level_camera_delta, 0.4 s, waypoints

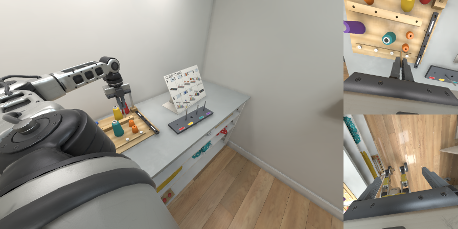R 352 161 15, 0 100 0, 65 0 -76, 110. L -263 341 509, -1 100 0, 79 1 61, 7. Base. Head 49 38. Camera 552, 0 62 79, 100 0 0

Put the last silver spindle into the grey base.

R500500500 L643526530500501499493 B500500500
